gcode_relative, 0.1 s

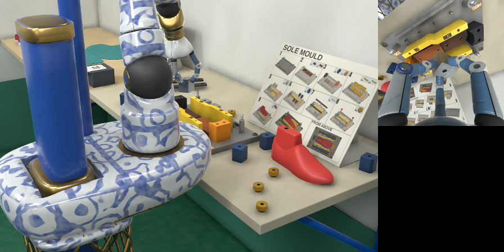R 348 330 1004, 21 2 -98, 82 54 19, 29, tips 0 -18 143, 22 10 145, -23 10 145. Base. Camera -401 -962 1487, 47 79 -40, 86 -51 -1

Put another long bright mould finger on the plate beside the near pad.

G91 G1 X-12.0 Y3.1 Z0.2 A1.4 B-0.9 C-7.0 S13.4
